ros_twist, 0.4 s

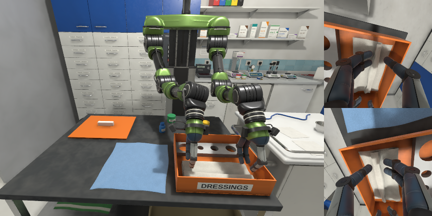R 801 -28 950, 13 -1 -99, -99 10 -13, 25, tips 0 -22 146, 12 20 147, -12 20 147. L 813 166 953, 14 0 -99, 98 11 14, 25, tips 0 21 145, 12 -20 146, -12 -20 147. Base. Camera 1205 -123 1318, -92 -3 -39, -3 100 1

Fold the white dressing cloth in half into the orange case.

right_twist: {linear: {x: -0.097, y: -0.085, z: 0.079}, angular: {x: 0.02, y: 0.03, z: -0.05}}
right_gripper: {position: 0.024}
right_thumb: {thumb_x: 0.000, thumb_y: 0.003, thumb_z: 0.000}
right_index: {index_x: 0.000, index_y: 0.000, index_z: 0.000}
right_middle: {middle_x: 0.000, middle_y: 0.000, middle_z: 0.000}
left_twist: {linear: {x: -0.115, y: -0.079, z: 0.077}, angular: {x: 0.00, y: 0.01, z: -0.01}}
left_gripper: {position: 0.025}
left_thumb: {thumb_x: 0.000, thumb_y: 0.000, thumb_z: 0.000}
left_index: {index_x: 0.000, index_y: 0.000, index_z: 0.000}
left_middle: {middle_x: 0.000, middle_y: 0.000, middle_z: 0.000}
cmd_vel: {linear: {x: 0.000, y: 0.000}, angular: {z: 0.000}}
